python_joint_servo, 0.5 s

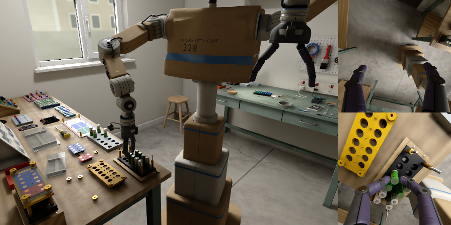R joints 73 20 -115 76 -57 -9 -48, 382 -219 867, 0 0 -100, -97 -26 0, 18, tips 0 -18 145, 0 17 146. L joints 135 39 -116 108 -84 33 -117, 362 305 1242, 0 0 -100, 0 -100 0, 126, tips 0 75 146, 0 -74 147. Torso joints 667. Base. Camera 1022 276 1371, -84 -40 -36, -43 90 0
right.servo_j([1.270, 0.353, -1.999, 1.320, -0.987, -0.148, -0.844])
right.gripper.move(0.018)
right.move_thumb(0.000, -0.018, 0.145)
right.move_index(0.000, 0.017, 0.146)
left.servo_j([2.348, 0.686, -2.029, 1.886, -1.462, 0.570, -2.047])
left.gripper.move(0.126)
left.move_thumb(0.000, 0.075, 0.146)
left.move_index(0.000, -0.074, 0.147)
torso.move(0.667)
base.move(0.000, 0.000, 0.000)

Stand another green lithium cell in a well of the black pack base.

right.servo_j([1.367, 0.575, -1.912, 1.649, -1.126, -0.211, -0.556])
right.gripper.move(0.022)
right.move_thumb(0.000, -0.020, 0.146)
right.move_index(0.000, 0.019, 0.146)
left.servo_j([2.349, 0.687, -2.028, 1.889, -1.462, 0.570, -2.045])
